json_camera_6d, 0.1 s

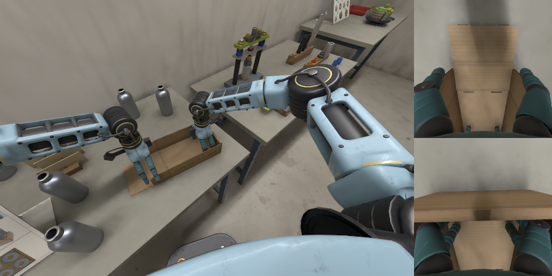R -19 24 684, 0 62 79, 48 69 -54, 83, tips 18 -49 131, 19 50 132, -19 50 131, -19 -51 131. L -230 96 578, 0 62 79, -50 -68 54, 112, tips 19 70 129, 19 -71 128, -19 -88 118, -19 89 118. Base. Camera 570, 0 -62 -79
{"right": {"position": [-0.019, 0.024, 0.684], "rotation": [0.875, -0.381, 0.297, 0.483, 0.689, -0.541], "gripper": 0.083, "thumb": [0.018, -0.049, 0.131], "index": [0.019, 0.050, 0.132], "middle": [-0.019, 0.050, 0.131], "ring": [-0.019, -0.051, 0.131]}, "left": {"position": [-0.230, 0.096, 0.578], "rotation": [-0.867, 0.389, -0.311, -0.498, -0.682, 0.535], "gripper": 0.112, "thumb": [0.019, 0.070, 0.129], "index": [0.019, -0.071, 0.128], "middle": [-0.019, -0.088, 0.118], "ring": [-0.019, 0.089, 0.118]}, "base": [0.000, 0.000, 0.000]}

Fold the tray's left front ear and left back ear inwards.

{"right": {"position": [-0.018, 0.031, 0.694], "rotation": [0.876, -0.381, 0.296, 0.483, 0.690, -0.539], "gripper": 0.068, "thumb": [0.018, -0.048, 0.131], "index": [0.019, 0.040, 0.133], "middle": [-0.019, 0.040, 0.133], "ring": [-0.019, -0.045, 0.132]}, "left": {"position": [-0.230, 0.093, 0.578], "rotation": [-0.867, 0.389, -0.312, -0.498, -0.681, 0.537], "gripper": 0.105, "thumb": [0.019, 0.059, 0.131], "index": [0.019, -0.060, 0.131], "middle": [-0.019, -0.089, 0.117], "ring": [-0.019, 0.090, 0.116]}, "base": [0.000, 0.000, 0.000]}
